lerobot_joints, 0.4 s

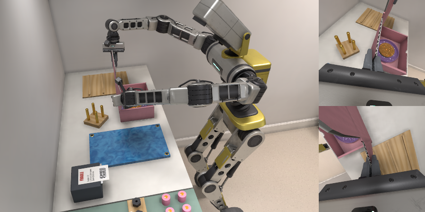R joints 109 45 -104 59 111 -91 -62, 558 -332 191, 5 19 -98, 97 -24 1, 2. L joints 109 20 -126 73 0 35 -81, 570 -31 167, 16 -83 -53, -98 -18 0, 2. Torso joints 388. Base. Camera 656 1085 934, -19 -78 -59, -97 24 0
{"right_j1.pos": 108.9, "right_j2.pos": 44.7, "right_j3.pos": -104.0, "right_j4.pos": 59.0, "right_j5.pos": 111.5, "right_j6.pos": -90.9, "right_j7.pos": -62.1, "right_grip.pos": 2, "left_j1.pos": 108.8, "left_j2.pos": 20.5, "left_j3.pos": -125.8, "left_j4.pos": 73.3, "left_j5.pos": 0.1, "left_j6.pos": 34.9, "left_j7.pos": -80.6, "left_grip.pos": 2, "t1.pos": 388.1, "forward.pos": 0.0, "left.pos": 0.0, "turn_left.pos": 0.0}

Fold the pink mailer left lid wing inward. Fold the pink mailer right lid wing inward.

{"right_j1.pos": 114.3, "right_j2.pos": 50.6, "right_j3.pos": -109.0, "right_j4.pos": 74.4, "right_j5.pos": 109.6, "right_j6.pos": -84.3, "right_j7.pos": -26.7, "right_grip.pos": 0, "left_j1.pos": 122.3, "left_j2.pos": 17.1, "left_j3.pos": -136.0, "left_j4.pos": 98.2, "left_j5.pos": 8.4, "left_j6.pos": -5.3, "left_j7.pos": -63.4, "left_grip.pos": 0, "t1.pos": 387.7, "forward.pos": 0.0, "left.pos": 0.0, "turn_left.pos": 0.0}
